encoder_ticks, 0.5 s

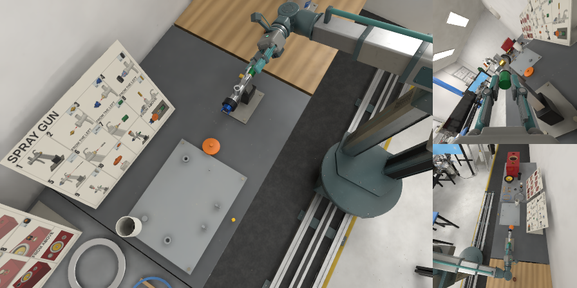R joints 98 75 119 119 89 -96 123, 185 -675 164, 100 -2 0, -1 -67 -74, 23. Torso joints 655. Base. Camera 653 -533 856, -27 -16 -95, -51 86 0
3161,2906,119,119,3055,952,3453,23,655,0,0,2048

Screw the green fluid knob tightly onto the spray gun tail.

3159,2906,119,119,3056,956,3965,0,655,0,0,2048
